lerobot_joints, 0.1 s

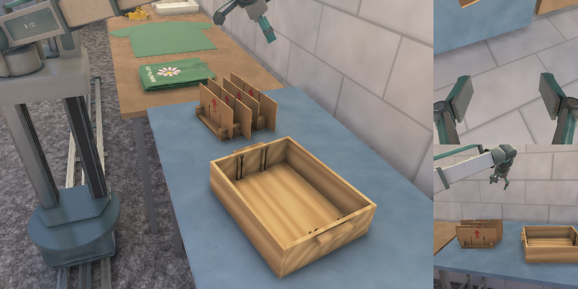R joints -50 106 170 201 39 -92 150, 473 738 1217, -37 54 -75, -91 -7 40, 77. Torso joints 665. Camera 1331 333 1484, -78 24 -57, 30 95 0
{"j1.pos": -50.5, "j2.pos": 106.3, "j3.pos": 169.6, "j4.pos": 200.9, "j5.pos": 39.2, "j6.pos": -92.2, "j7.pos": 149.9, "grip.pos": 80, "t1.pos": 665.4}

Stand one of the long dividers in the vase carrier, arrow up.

{"j1.pos": -52.3, "j2.pos": 106.4, "j3.pos": 167.4, "j4.pos": 198.5, "j5.pos": 33.7, "j6.pos": -91.8, "j7.pos": 133.3, "grip.pos": 38, "t1.pos": 665.4}
